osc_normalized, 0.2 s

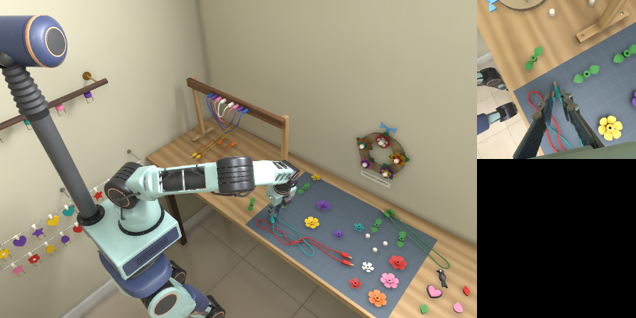R 485 -176 52, 8 26 -96, 97 -23 2, 21. Base. Camera -222 -787 1123, 50 57 -65, 71 -70 -7

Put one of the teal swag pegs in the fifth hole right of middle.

[-0.054, -0.007, 0.024, 0.051, -0.031, -0.377, 0.70, 0.000, 0.000, 0.000]
